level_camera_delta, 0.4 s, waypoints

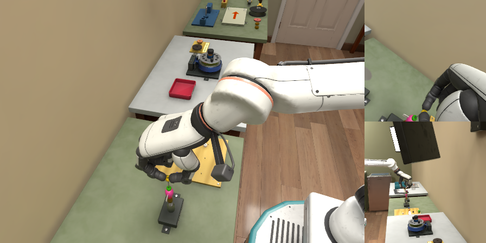R -40 475 292, 1 100 0, -97 1 25, 0, tips 25 51 155, 26 78 157, 9 63 92, -14 59 82, -31 58 74. Camera 1373, -1 70 71, 100 1 0

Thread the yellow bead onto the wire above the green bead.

R500511500500500500500t501505498i501496498r500500500l501500501
